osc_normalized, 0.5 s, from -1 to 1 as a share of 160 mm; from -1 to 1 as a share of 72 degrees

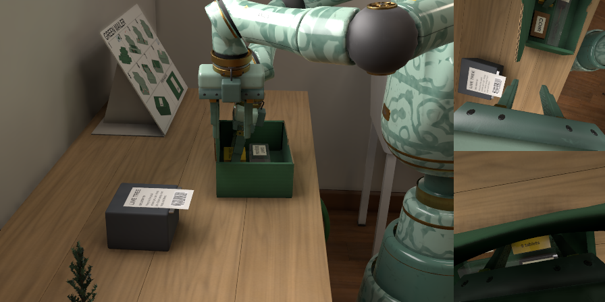R 472 -61 827, 20 0 -98, 1 -100 0, 74. L 482 219 986, -1 -15 -99, -100 0 1, 45. Base. Camera 483 1293 1391, 1 -92 -38, -100 -1 0

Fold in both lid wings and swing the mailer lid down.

[0.001, 0.000, -0.033, -0.001, 0.003, 0.000, -0.62, 0.000, 0.000, 0.000, 0.000, 0.000, 0.000, 0.19, 0.000, 0.000, 0.000]
